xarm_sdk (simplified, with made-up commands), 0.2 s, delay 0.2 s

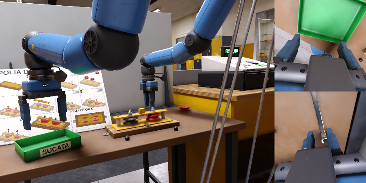R 598 -331 53, 0 1 -100, 96 -28 -1, 32. L 537 222 102, 0 0 -100, 0 -100 0, 94. Base. Camera -65 460 245, 68 -72 -12, -73 -68 -5
right.set_servo_cartesian([597.6, -331.0, 52.7, -179.7, -0.5, 73.7])
right.set_gripper_position(291)
left.set_servo_cartesian([537.0, 221.6, 101.6, -180.0, 0.0, 0.0])
left.set_gripper_position(850)
base.move(0.0, 0.0, 0.0)

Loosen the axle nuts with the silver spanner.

right.set_servo_cartesian([597.9, -330.7, 44.7, -179.9, 0.0, 74.3])
left.set_servo_cartesian([536.7, 221.9, 101.8, -180.0, 0.0, 0.0])
base.move(0.2, 0.1, 0.0)
